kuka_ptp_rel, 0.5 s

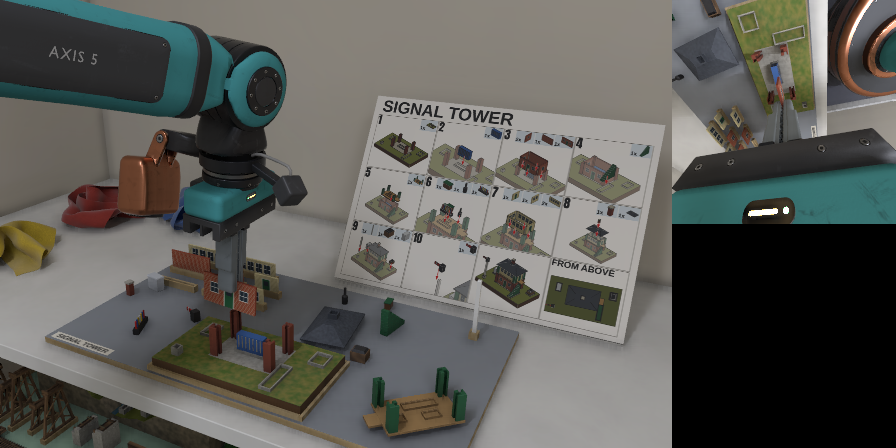R joints 21 -7 111 4 76 -104, 543 -170 121, 1 7 -100, -99 15 0, 2. Camera -62 -475 450, 89 27 -36, 29 -96 2

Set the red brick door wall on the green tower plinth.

PTP_REL {A1 1.62, A2 -0.09, A3 1.18, A4 0.37, A5 -0.66, A6 -1.78}
GRIP(0.0)
